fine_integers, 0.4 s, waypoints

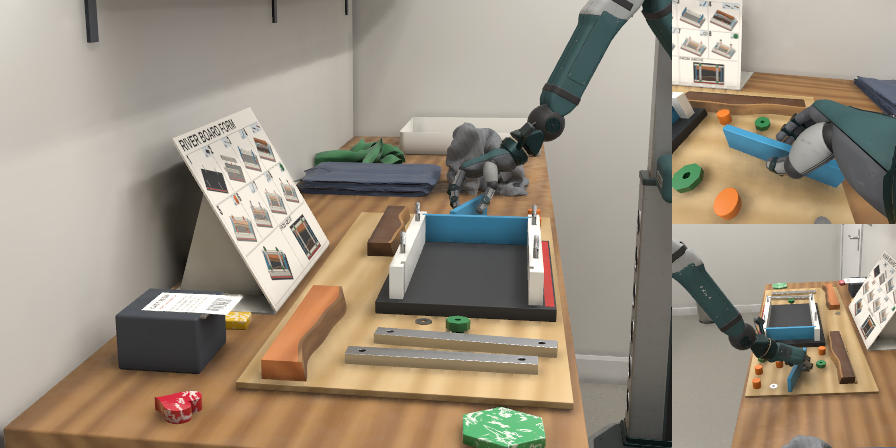R 315 -496 52, 57 -15 -81, -25 -97 0, 29, tips 15 24 124, 21 69 126, 4 69 125. Base. Camera 2220 -321 462, -95 -22 -23, -23 97 -1
31477,-49553,5182,28901,-3655,9427,2939,1521,2429,12439,2106,6856,12558,410,6880,12537,0,0,0

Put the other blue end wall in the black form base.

31467,-49552,5192,28915,-3627,9459,1270,1526,3176,12440,2106,5795,12559,411,5995,12538,-4,0,-1
